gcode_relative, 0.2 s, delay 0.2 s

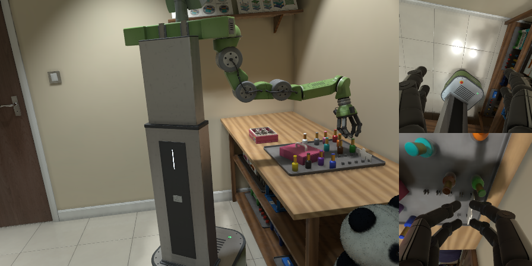R 303 -731 106, -20 -23 -95, 63 -77 5, 13, tips 18 -14 146, 18 14 147, -18 15 146, -18 -14 146. L 474 341 147, 0 0 -100, 62 -79 0, 126, tips 18 74 147, 18 -74 147, -18 -74 147, -18 74 147. Base. Camera -1291 -687 581, 86 42 -27, 42 -91 -8

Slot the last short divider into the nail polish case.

T1 G91 G1 X-6.4 Y-11.5 Z0.2 A0.0 B0.3 C-2.1 S12.9
